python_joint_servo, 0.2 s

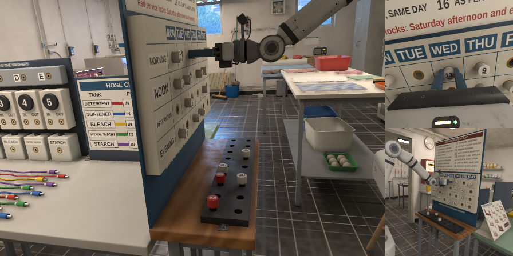R joints -12 11 116 8 -38 -3, 705 114 1225, 99 12 1, 12 -99 -6, 25. Torso joints 462. Camera 400 917 1249, 36 -89 -28, -93 -36 -7
arm.servo_j([-0.204, 0.196, 2.022, 0.140, -0.659, -0.054])
arm.gripper.move(0.025)
torso.move(0.462)

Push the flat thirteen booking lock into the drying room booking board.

arm.servo_j([-0.202, 0.202, 2.015, 0.139, -0.656, -0.053])
arm.gripper.move(0.000)
